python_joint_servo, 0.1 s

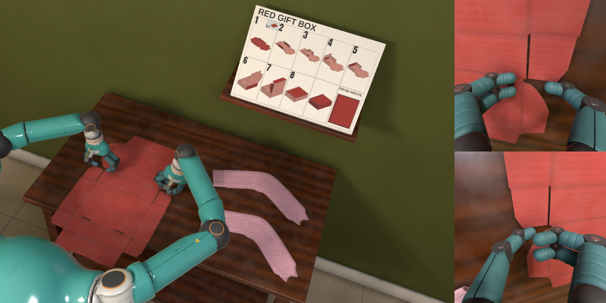R joints 109 63 -63 83 97 -87 -44, 610 -174 16, 0 21 -98, 2 98 21, 0, tips 0 0 145, 12 11 108, -12 12 108. L joints 114 51 -68 79 94 -87 -37, 614 93 4, 0 -16 -99, 0 99 -16, 40, tips 0 29 129, 12 -28 131, -12 -28 131. Torso joints 277. Base. Camera -387 -546 1455, 66 12 -74, 32 -94 13
right.servo_j([1.905, 1.097, -1.092, 1.447, 1.692, -1.526, -0.763])
right.gripper.move(0.000)
right.move_thumb(0.000, 0.000, 0.145)
right.move_index(0.012, 0.011, 0.108)
right.move_middle(-0.012, 0.012, 0.108)
left.servo_j([1.996, 0.896, -1.185, 1.370, 1.635, -1.514, -0.653])
left.gripper.move(0.040)
left.move_thumb(0.000, 0.029, 0.129)
left.move_index(0.012, -0.028, 0.131)
left.move_middle(-0.012, -0.028, 0.131)
torso.move(0.277)
base.move(0.000, 0.000, 0.000)

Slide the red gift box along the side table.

right.servo_j([1.898, 1.109, -1.089, 1.475, 1.694, -1.525, -0.748])
right.move_thumb(0.000, -0.002, 0.146)
right.move_index(0.012, 0.012, 0.108)
left.servo_j([1.988, 0.909, -1.181, 1.403, 1.637, -1.510, -0.634])
left.gripper.move(0.041)
left.move_thumb(0.000, 0.030, 0.129)
left.move_index(0.012, -0.029, 0.131)
left.move_middle(-0.012, -0.029, 0.131)
